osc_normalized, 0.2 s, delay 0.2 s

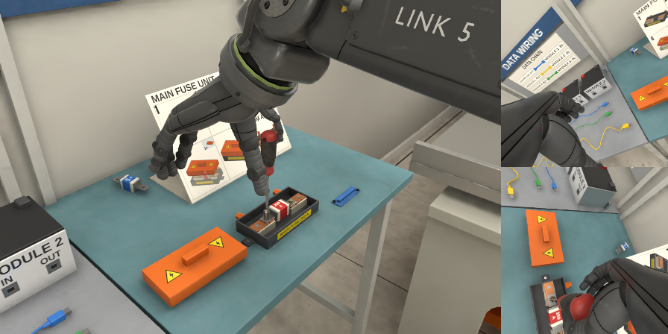R 537 -31 242, -35 -13 -93, 87 33 -38, 42, tips 13 12 104, 18 67 105, 3 66 105, -10 67 102, -23 68 92. L 399 377 425, 0 0 -100, -100 0 0, 81, tips 13 10 103, 18 -89 104, 3 -90 105, -11 -90 102, -24 -88 86. Base. Camera 201 678 648, 40 -76 -51, -89 -46 -1

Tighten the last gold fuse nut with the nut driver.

[-0.006, -0.004, 0.000, -0.008, 0.005, 0.654, -0.05, 0.000, 0.000, 0.000, 0.000, 0.000, 0.000, 0.000, 0.000, 0.000, 0.000, 0.000, 0.000, 0.000, 0.000, 0.000, 0.000, 0.000, 0.000, 0.000, 0.000, 0.000, -1.00, 0.000, 0.000, 0.000, 0.000, 0.000, 0.000, 0.000, 0.000, 0.000, 0.000, 0.000, 0.000, 0.000, 0.000, 0.000, 0.000, 0.000, 0.000]
